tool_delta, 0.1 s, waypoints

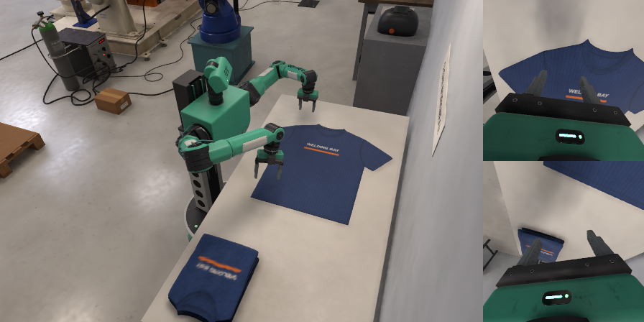R 37 1192 1152, -16 93 -33, 98 19 7, 93. L 300 1277 1769, 1 100 0, 91 -1 -40, 67. Base. Camera 1429, -5 69 73, 100 7 0

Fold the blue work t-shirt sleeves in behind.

R535517535498506509491 L503500516500500499494
